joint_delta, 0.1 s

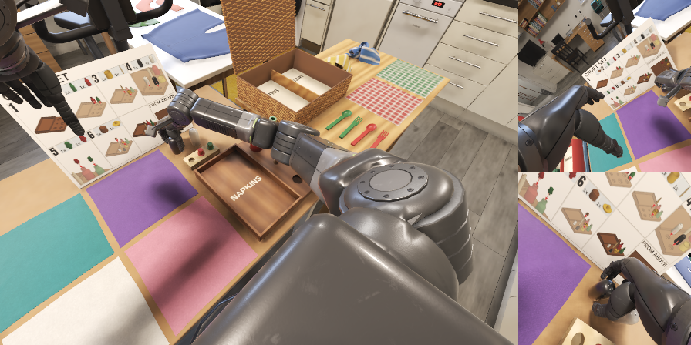R joints 53 32 -48 68 40 -58 21, 639 -255 39, -1 0 -100, 100 10 -1, 51, tips 15 14 124, 24 80 125, 6 81 125, -10 40 66, -22 39 60. L joints 87 1 -57 83 41 -108 61, 533 -53 344, -1 0 -100, -100 0 1, 96, tips 15 12 123, 21 -106 124, 4 -106 125, -13 -107 122, -28 -104 102. Torso joints 288. Base. Head -46 52. Camera 67 -56 610, 40 -45 -80, -72 -70 3

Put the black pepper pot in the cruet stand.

R500500500500500500500479t500511500i500488500m500488500r500500500l500500500 B500500500
